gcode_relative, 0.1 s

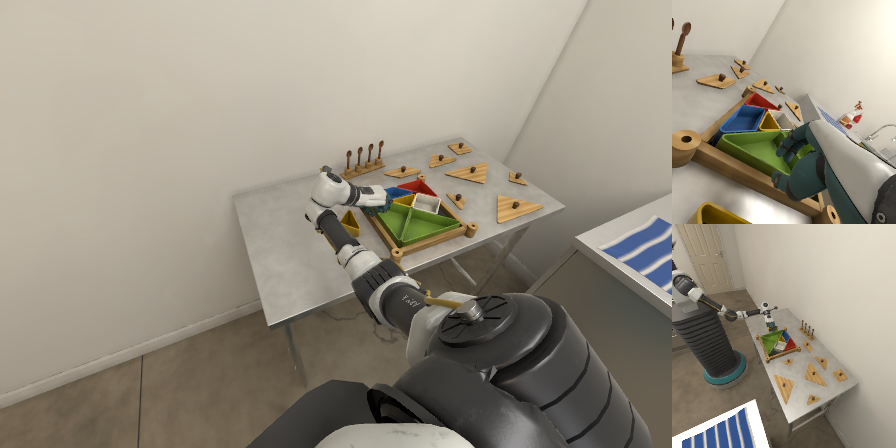R 449 -558 938, -11 -33 -94, -33 -88 35, 20, tips 15 29 124, 23 65 125, 6 65 125, -10 41 60, -22 40 54. Base. Head -40 46. Camera 55 -57 1530, 53 -44 -72, -64 -77 0

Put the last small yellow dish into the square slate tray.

G91 G1 X10.8 Y12.3 Z-2.4 A4.3 B-1.3 C-0.3 S24.5
